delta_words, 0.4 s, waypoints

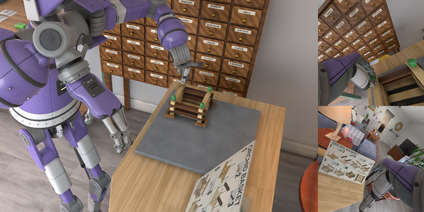R -102 493 523, 0 100 0, 81 0 -59, 96, tips 15 -12 123, 21 106 124, 4 106 125, -13 107 122. L 134 813 1196, -1 100 2, -20 2 -98, 10, tips 15 -33 124, 24 -56 125, 7 -59 124, -10 -43 56. Base. Camera 927, 2 63 78, 100 -3 0

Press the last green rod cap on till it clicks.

R right 0 L down 9 away 1 tipaway 0 close 10t502482495i498509497m499509497r500500500 B500500500
